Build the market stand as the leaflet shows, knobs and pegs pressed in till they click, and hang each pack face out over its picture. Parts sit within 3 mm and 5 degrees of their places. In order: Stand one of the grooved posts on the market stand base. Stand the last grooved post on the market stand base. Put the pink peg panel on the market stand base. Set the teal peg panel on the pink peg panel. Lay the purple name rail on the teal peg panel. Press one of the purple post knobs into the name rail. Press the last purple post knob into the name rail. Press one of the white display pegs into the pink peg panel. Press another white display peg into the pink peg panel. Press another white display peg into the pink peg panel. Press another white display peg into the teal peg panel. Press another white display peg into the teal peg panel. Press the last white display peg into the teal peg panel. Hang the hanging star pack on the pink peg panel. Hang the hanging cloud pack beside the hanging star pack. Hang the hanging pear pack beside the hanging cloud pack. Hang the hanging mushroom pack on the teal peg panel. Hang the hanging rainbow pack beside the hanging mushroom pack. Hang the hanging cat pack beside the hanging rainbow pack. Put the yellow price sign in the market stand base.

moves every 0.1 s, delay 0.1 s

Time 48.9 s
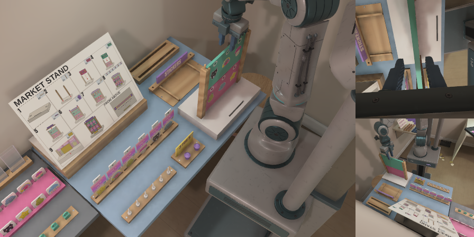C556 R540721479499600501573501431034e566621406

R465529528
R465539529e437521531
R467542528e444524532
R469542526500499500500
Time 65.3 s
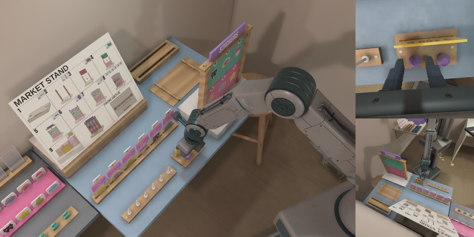C556 R508794410486598512565501576034e564667378

R500520500
R500512501
hold
R500500500
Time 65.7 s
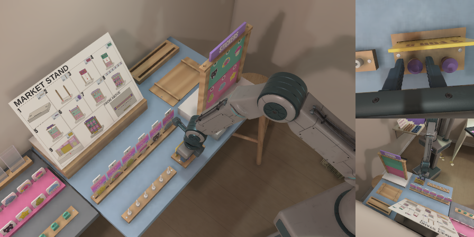C556 R508801410486598512565501576034e562671379

hold
hold
R500500500500499500466
hold
hold
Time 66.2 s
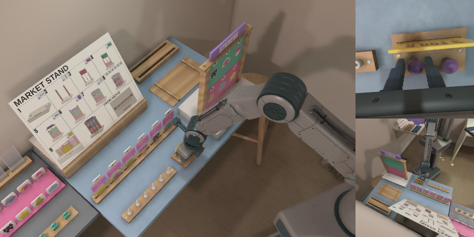C556 R508801410486598512565500576023e562671379

hold
R501494500
R501483500
R503467502500501500500
R506454505500502500500
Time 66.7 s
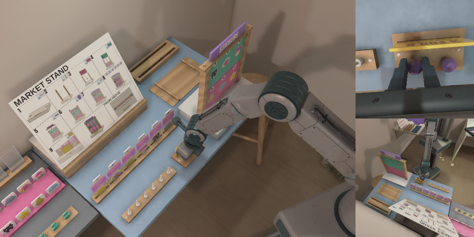C556 R508796410486598512565500576022e564666378

R514449511500504500500
R522450517500506500500
R529453523500508499500
R531455525500508499500
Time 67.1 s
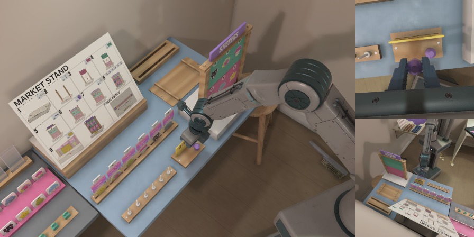C556 R514777415486598513570501572022e576652376

R532456525500508500500
R533456525500508500500
R533456526500509500500
R532456526500509499500
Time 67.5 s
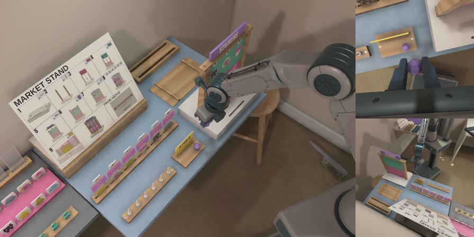C556 R527758425488598514577500563022e589642375

R532456525500508499500
R532455525500508500500
R532456526500509500500
R532456526500509500500
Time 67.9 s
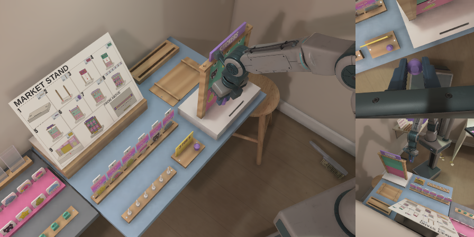C556 R541740436490598516584500554022e600634373

R532456526500508500500
R532456527500509500500
R532457528500509499500
R530458529500509499500
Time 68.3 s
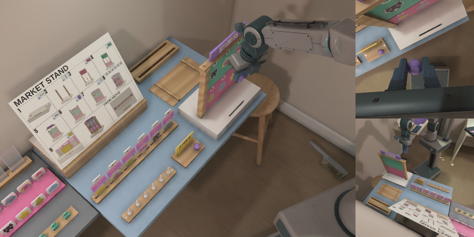C556 R554722446492598517590500543022e608631371

R530459531500509500500
R529460534500510500500
R528463538500511500500
R525467543500512500500
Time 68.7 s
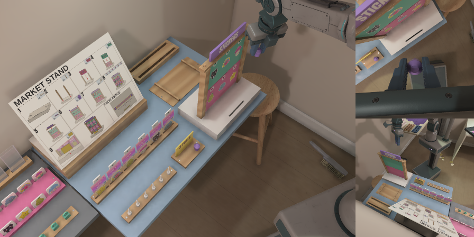C556 R566706459494598517595500531022e611631374

R518476548500512500500
R509489553500512500500
R497506554500512500500
R486520552501510500500
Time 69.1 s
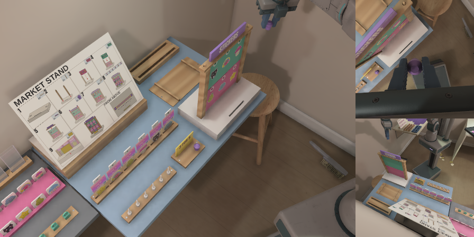C556 R572698479497598518599500514022e607641389

R481529547501509500500
R479533543501508500500
R484532533501506500500
R490530520501503500500
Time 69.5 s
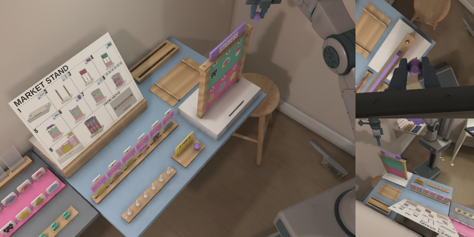C556 R565709497500598518600500502022e599662407

R496520508
R499509502
R500502501500500500500
hold
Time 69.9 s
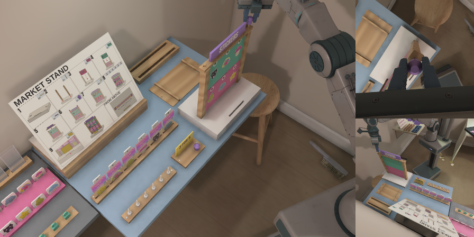C556 R563716501500598519600500500022e598666409

hold
R500502500500501501500
R500505500
R500507500500501501500
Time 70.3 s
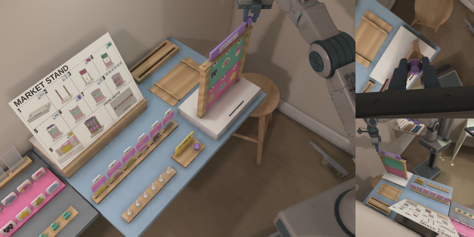C556 R563717501500598518600501499022e598666409

R500507500
R500509500
R500510500
R500508499
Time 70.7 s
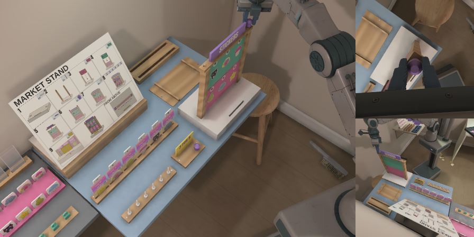C556 R563720501499598518600501499022e598665409

hold
R500502500
R500500501
R500499501
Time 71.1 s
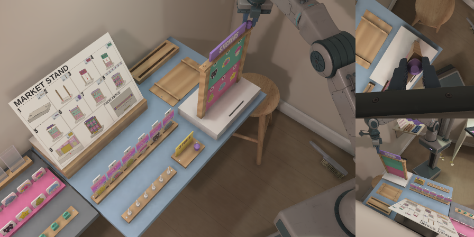C556 R563721501499598519600501499022e598665408

R500499500
hold
hold
hold
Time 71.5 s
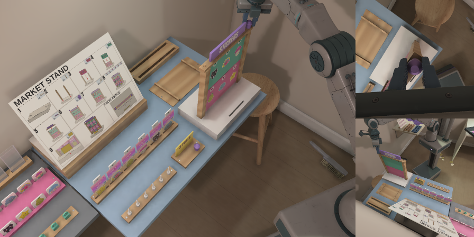C556 R563721501499598518600501499022e598665408

hold
hold
R500498500
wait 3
R501498499500500500512
hold
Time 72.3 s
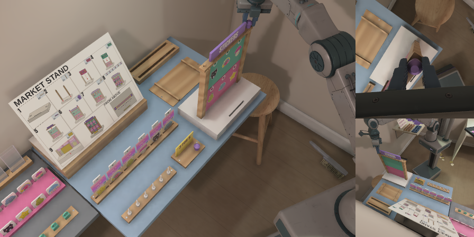C556 R563721501499598518600501499025e598665409

hold
R500501500
R500495500
R500484500
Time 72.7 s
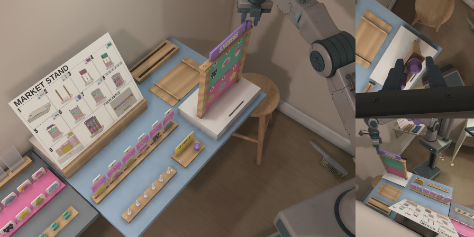C556 R563720501499598518600501499034e598665408

R499470495500499500500
R497459487500497500500
R494453477501494500500
R493452470501493500500
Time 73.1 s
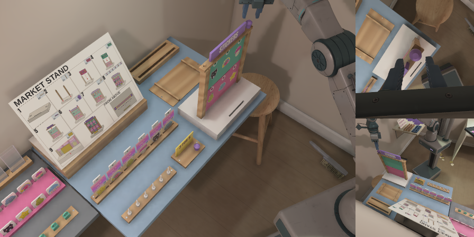C556 R562705496498598519600501503034e599660405

R492454465500492500500
R491456463499491500500
R487467459499490500500
R482485454500488500500
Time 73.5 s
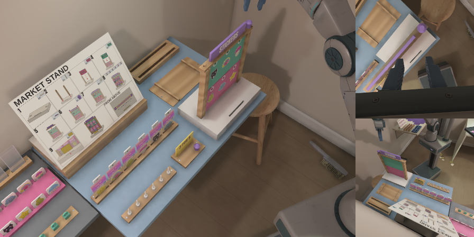C556 R558688481496598518599501515034e600647393

R478506453500487500500
R478524456500487500500
R479537462499488500500
R479543467499489500500
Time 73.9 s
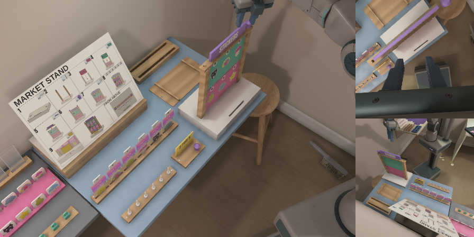C556 R549695464493598518595501532034e602637380

R480545470500490500500
R481547472500490500500
R482549473500491500500
R482549475500491500500
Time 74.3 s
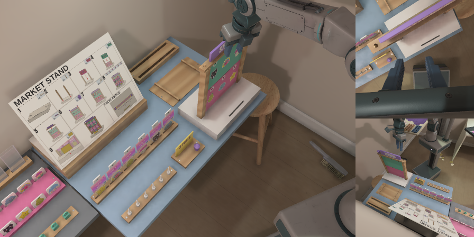C556 R541714452491598516589501545034e601635375

R482550476500492500500
R483551477500492500500e484507500
R483551477500492500500
R483550477500492500500
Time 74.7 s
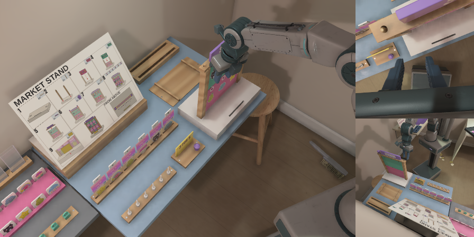C556 R534735442489598516584501555034e595638375

R483551477500492500500
R483551477500492500500
R482551477500491500500
R483550477500492500500
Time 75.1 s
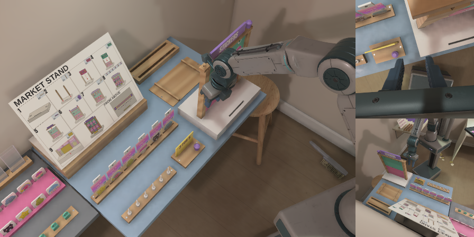C556 R527755433488598514577500564034e587644378

R484551477500492500500
R483551477500492500500
R483551478500492500500
R485550481500493501500
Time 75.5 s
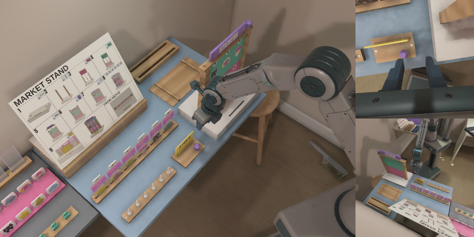C556 R520776424487598513569500572034e577654381

R490544485500495501500
R495534492500497500500
R498522497
R499510499
